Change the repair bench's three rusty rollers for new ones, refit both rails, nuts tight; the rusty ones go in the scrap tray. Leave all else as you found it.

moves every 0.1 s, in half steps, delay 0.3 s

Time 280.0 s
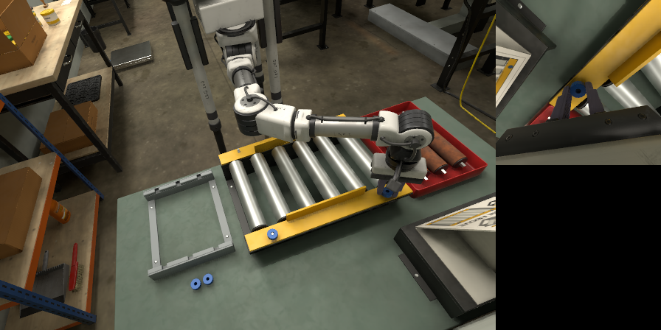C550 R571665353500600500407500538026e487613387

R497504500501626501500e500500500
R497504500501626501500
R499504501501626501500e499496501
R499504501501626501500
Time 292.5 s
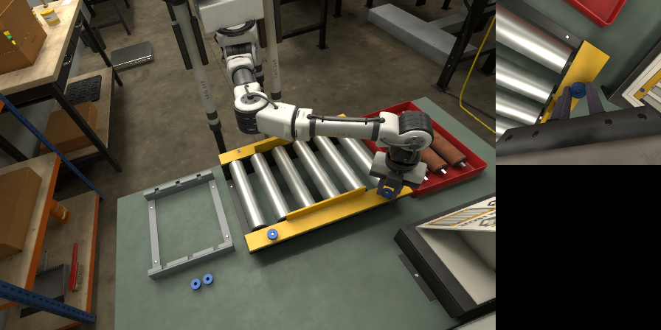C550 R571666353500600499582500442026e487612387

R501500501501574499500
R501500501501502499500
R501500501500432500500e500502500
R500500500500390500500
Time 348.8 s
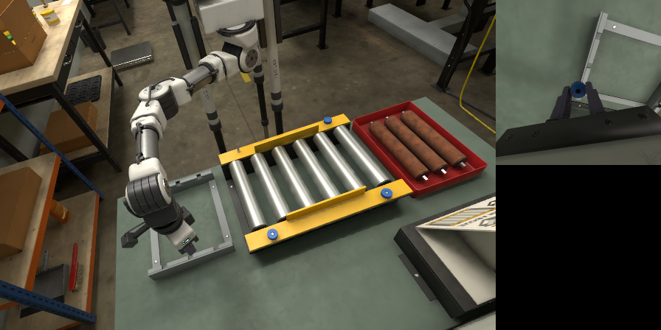C550 R441653320499600499426500567027e417608407

R540500629503436500500
R539500628503438500500e456510563
R537502629503438497500e462514560
R539502631503436497500e467516557
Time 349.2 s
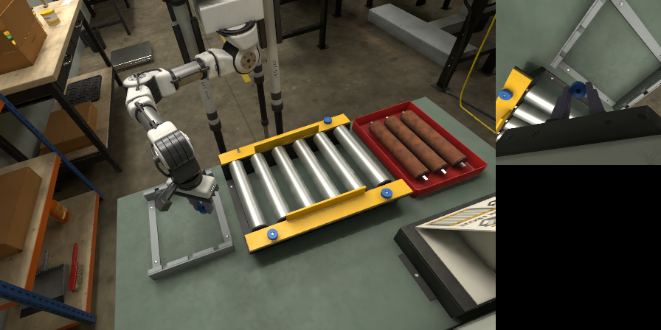C550 R448653346499600499404500528027e402608423

R539500628501436499500e472512556
R540502626501438499500e477512550
R535500617501442499500
R532500605501448499500
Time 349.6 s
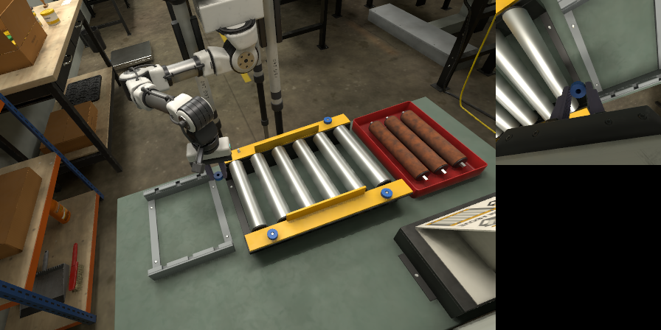C550 R456653373500600499401499483027e394611436

R526502586503458500500
R521502567503466500500
R514500541501480499500e495506511
R506500517501492499500e497500506
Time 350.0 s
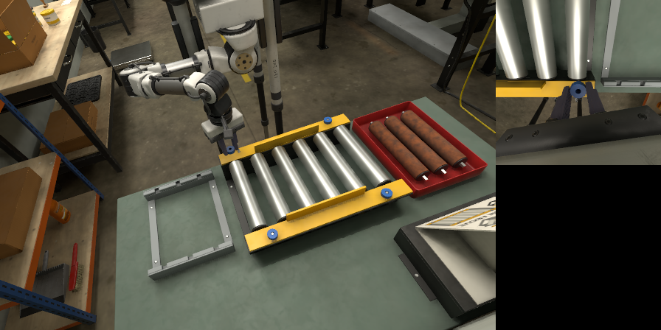C550 R464653397500600499417499444027e390614446

Re499498501
hold
hold
hold
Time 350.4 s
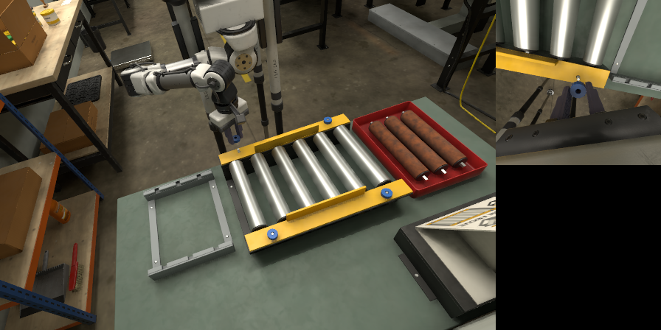C550 R467653406500600499427499432027e389615448

R499516501
R497532503
R497540503
R499536501
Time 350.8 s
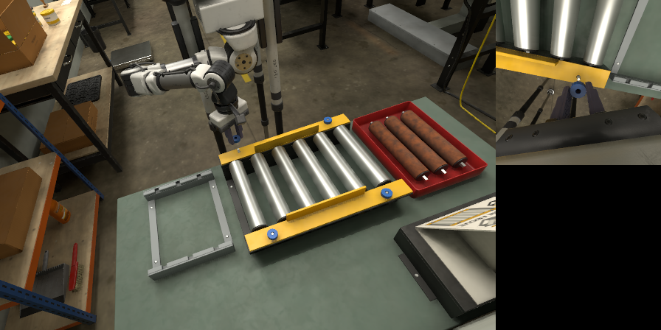C550 R467653406500600500427500432027e389615448

R500526500
R500518500
R500516500
R500514500e500500503
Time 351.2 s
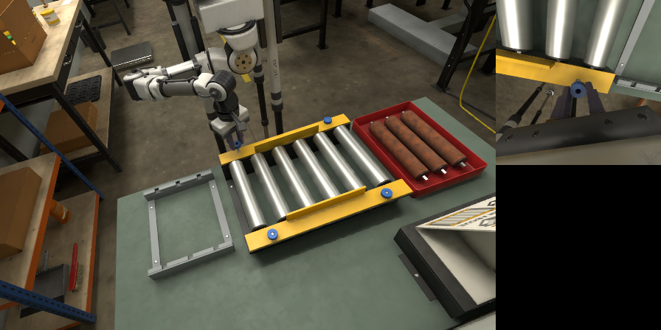C550 R466661407500600500427500432027e389620449

R500514500
R500514500
R500510500
hold
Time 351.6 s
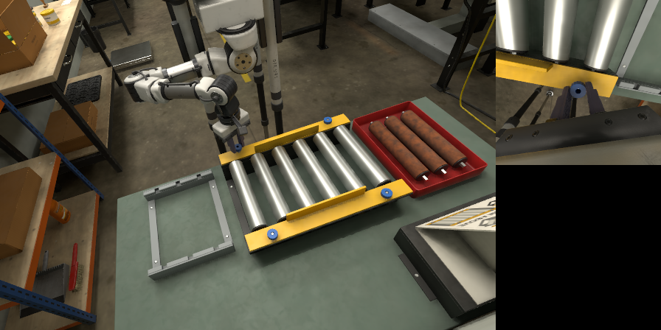C550 R466665406500600500427500432027e388621450

hold
R499504501500544500490
R501504501500588500500e496488504
R500504500503614500500
R500504500503622500500e499480501
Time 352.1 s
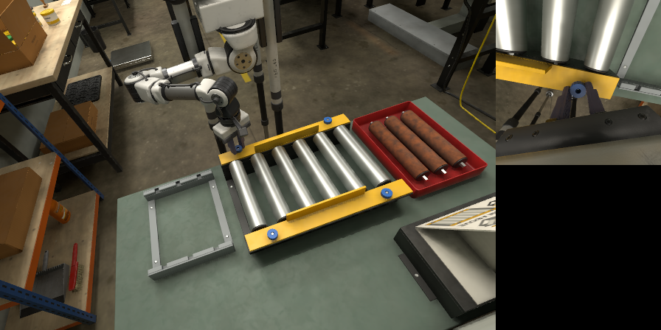C550 R466665406500600500427500432027e388622450

R500504500501626501500
R500504500500626500500e497478506
R499504501500626500500
R499504501501626501500e497472506
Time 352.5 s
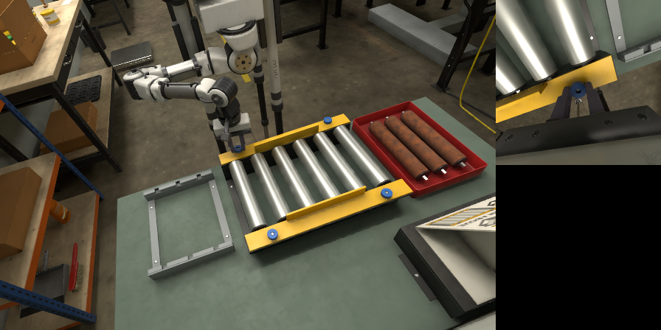C550 R466665406500600500400500497026e388619450

R499504501503626500500
R499504501503626500500e500472506
R499504501503626500500
R499504501503626500500
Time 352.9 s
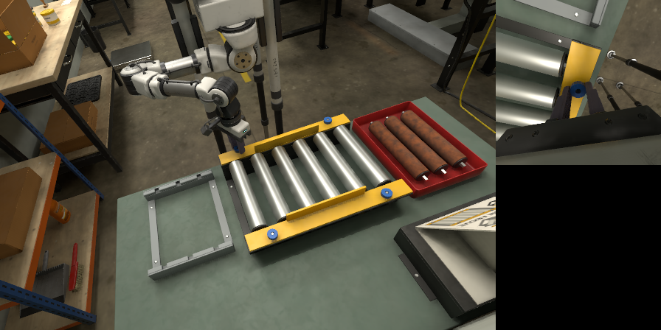C550 R467666406500600499435500576026e388614451

R497504503503626500500e503472506
R497504503503626500500
R497504503503628500500e503470506
R499504504503628500500
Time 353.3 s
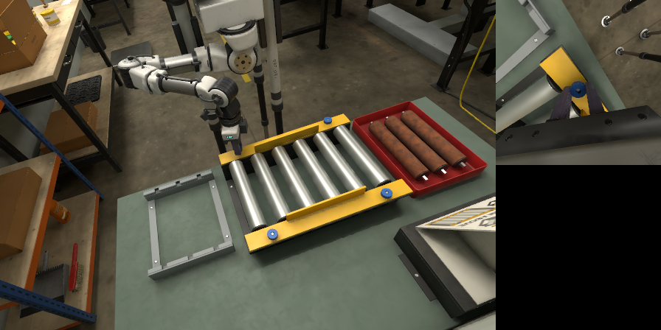C550 R467666406500600499518501598026e388609452

R499504504504626498500e504466507
R499504504504626498500
R502504504504626498500
R502504504503626500500e507464504
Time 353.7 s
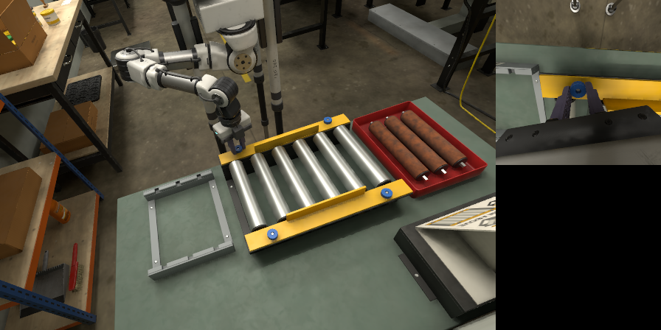C550 R467666406500600499589501547026e389602452

R502504504503626500500
R502504504501626499500
R503504503501626499500e504482504
R503504503501622499514e501500499
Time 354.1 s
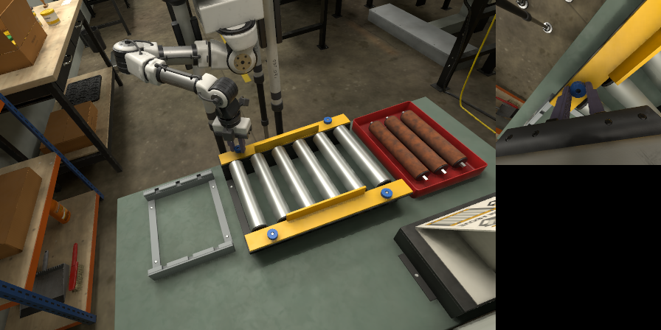C550 R466666406500600499587500450026e391593454

R503504503501606499509
R504504501501574499500
R504504501501502499500
R504504501501434499500
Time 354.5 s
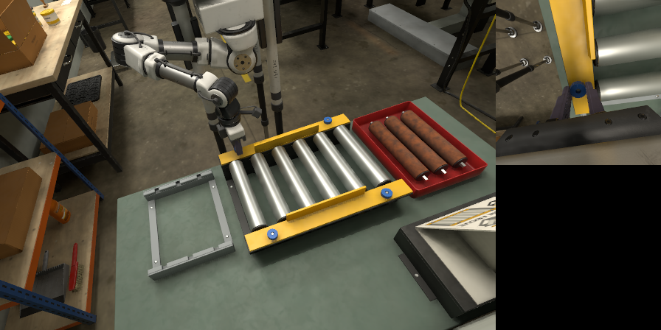C550 R466666406499600499528499404026e392591454

R504504501501392499500e490536493
R504504501501378499500
R501500501501374499500e491536495
R500498500499374499500
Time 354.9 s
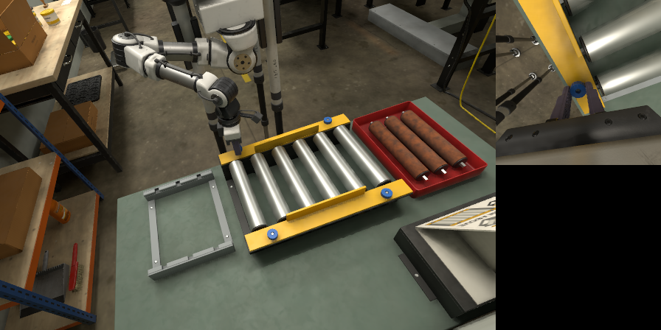C550 R466666406499600499528500404030e391594453

R500500500499374499500e494532497
R500500500500376500500
R500500500500376500500
R500500500500374500500e498526493
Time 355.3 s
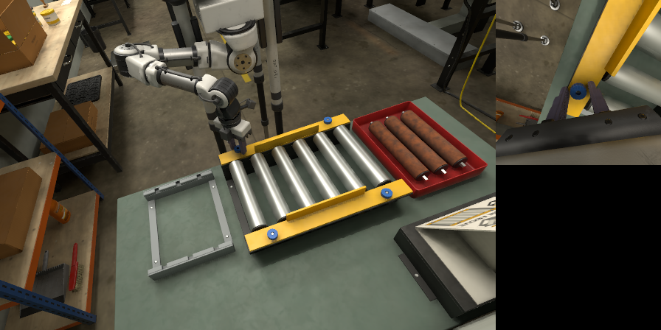C550 R467666406500600500588500453035e389600453

R500500500499374501500
R500500500497376500500
R500500500499376499500e500524497
R499500499500374500500
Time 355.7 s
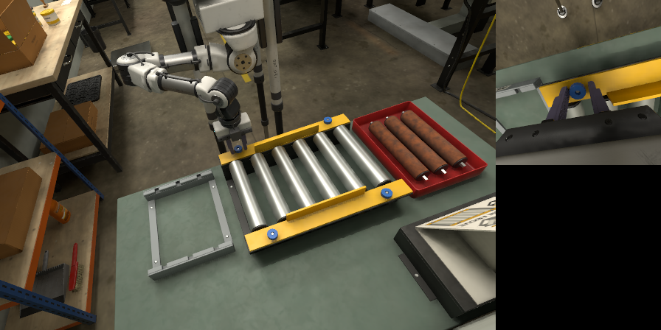C550 R467666406500600500592499539035e388607452

R500500500500374500500
R500500500500376500500e500526494
R500500500500376500500
R500500500497374500500e500520497
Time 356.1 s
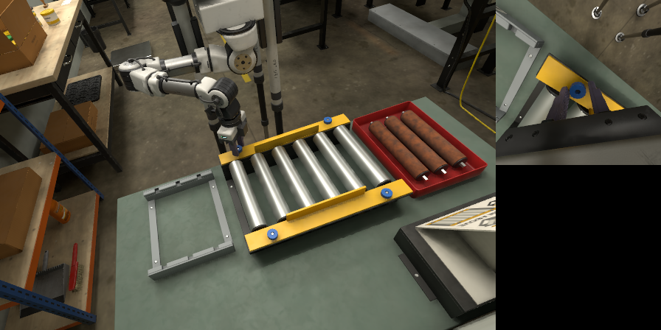C550 R467666406500600500526500596035e388612451

R500500500499374499500
R500500500499376499500e500518500
R500502500500376500500
R500500500499374501500e503512494
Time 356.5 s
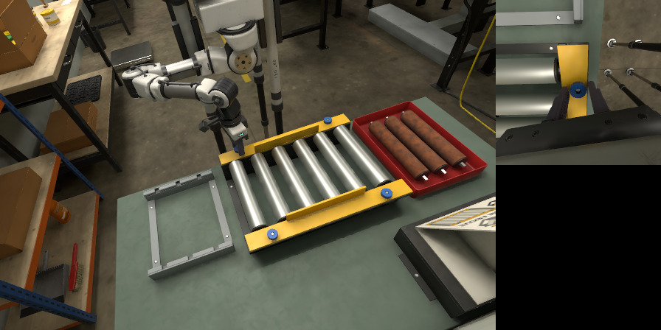C550 R467666406500600500441500581035e388617450

R500498500499374499500e500482503
R500500500499378499480e497478506
R500500500499396499500
R500500500500428500500
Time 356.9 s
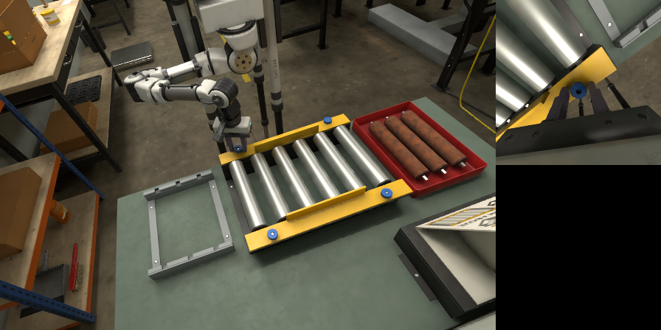C550 R467666406500600500400500504035e389621449

R500500500500498500500e500494500
R501500501500568500500
R501500501500610500500
R501500501500622500500e500476503
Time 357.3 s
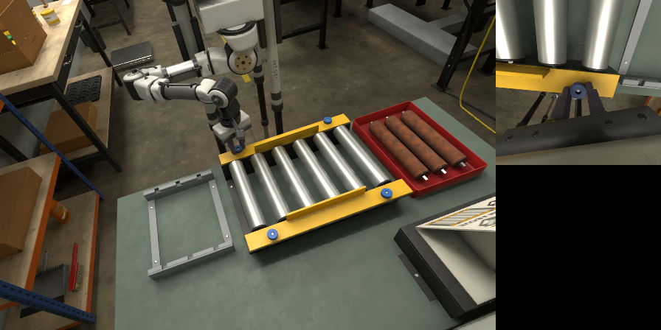C550 R466666406500600500423500437027e388620450

R501500501501626499500
R501500501503628500500e503472500
R501500501503628500500
R501500501501628499500
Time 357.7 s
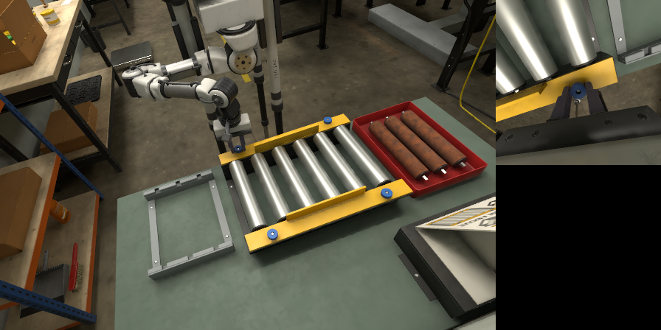C550 R466666406500600499400500494027e388616451

R501500501501628501500e503470500
R501500501503626500500
R501500501501624499500e503468506
R501500501503624500500
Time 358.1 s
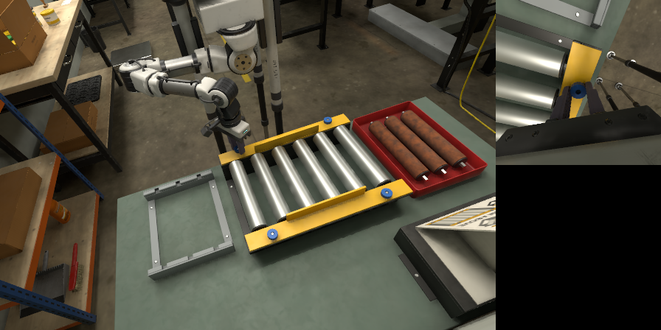C550 R466666406500600500434500575027e388612451

R501500501503626500500
R501500501503626500500e506466503
R501500501503626500500
R501500501503626500500
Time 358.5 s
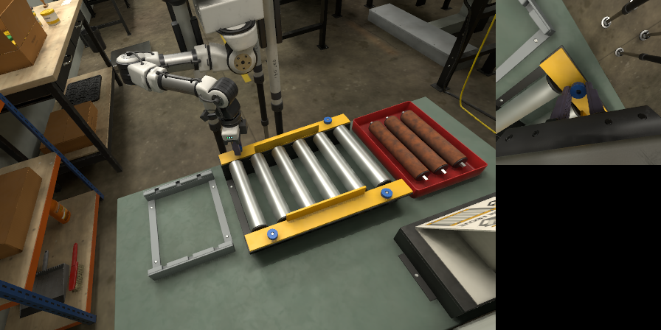C550 R466666406500600500528500596027e389604452

R501500501501626499500e506470506
R501500501501624499500
R501500501501624499500e509464505
R501500501501626499500
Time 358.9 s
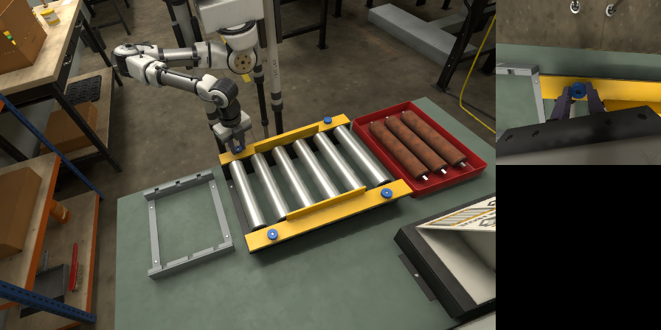C550 R466666406499600500588501547027e390599453

R501500501501626499500e503490503
R501500501501626499500e499504501
R501500501501626499500
R501500501501622499515
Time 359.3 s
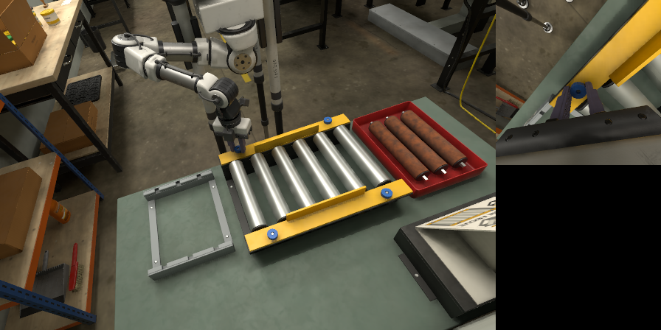C550 R466666406499600500592500460027e392591454

R501500501501604499508e503492503
R501500501501580499500e496514502
R500500500500546500500
hold
